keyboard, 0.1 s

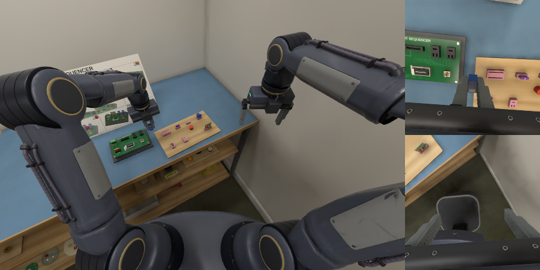R 188 400 357, 0 100 0, 100 0 1, 110. L -234 561 469, 0 100 0, 87 0 50, 14. Camera 651, 0 80 60, 100 0 0

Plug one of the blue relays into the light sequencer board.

L> a16 f3 w2 e1 x14
